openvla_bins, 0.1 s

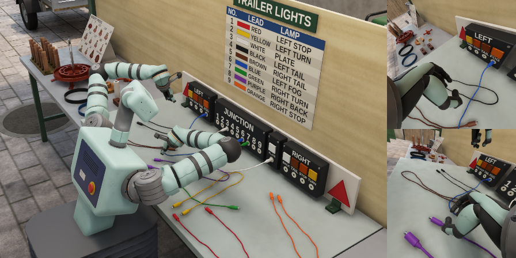R -137 101 1956, -48 71 51, 19 -49 85, 7, tips 15 26 90, 15 53 91, 6 37 62. L -97 -126 2077, 44 81 38, 38 22 -90, 12, tips 15 -22 90, 14 -57 91, 5 -37 62. Base. Camera 1918, 0 -87 -50

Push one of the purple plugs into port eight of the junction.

127 130 129 128 128 128 30 127 126 128 127 130 128 128 128 128 128 128 128 128 128 128 37 128 128 128 128 128 128 128 128 128 128 128 128
